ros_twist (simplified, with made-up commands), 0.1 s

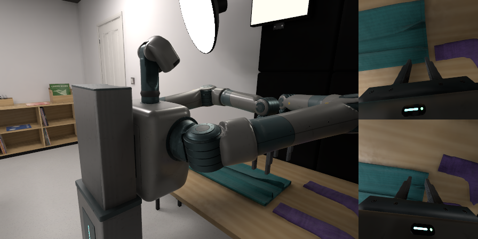R 640 -222 129, 0 0 -100, 0 -100 0, 46. L 440 -222 129, 0 0 -100, 0 -100 0, 46. Base. Camera -317 -588 512, 63 74 -22, 76 -65 0

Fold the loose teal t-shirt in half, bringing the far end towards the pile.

right_twist: {linear: {x: 0.000, y: 0.000, z: 0.000}, angular: {x: 0.00, y: 0.00, z: 0.00}}
right_gripper: {position: 0.046}
left_twist: {linear: {x: 0.000, y: 0.000, z: 0.000}, angular: {x: 0.00, y: 0.00, z: 0.00}}
left_gripper: {position: 0.046}
cmd_vel: {linear: {x: -0.080, y: -0.099}, angular: {z: 0.00}}
